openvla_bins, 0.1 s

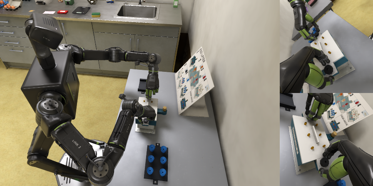R 31 149 1017, -1 72 70, 79 -42 45, 34, tips 15 22 124, 24 72 126, 6 71 125, -10 40 64, -22 40 56. L 58 7 1162, 0 71 70, 12 -69 71, 37, tips 15 -20 124, 24 -73 125, 7 -73 125, -10 -40 66, -21 -39 59. Base. Camera 938, 1 -71 -70

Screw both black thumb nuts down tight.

128 128 128 128 103 105 91 128 128 128 128 128 128 128 128 128 128 128 129 128 128 129 128 128 128 128 128 128 102 128 128 128 128 128 128 128 128 128 128 128 128 128 128 128 128 128 128
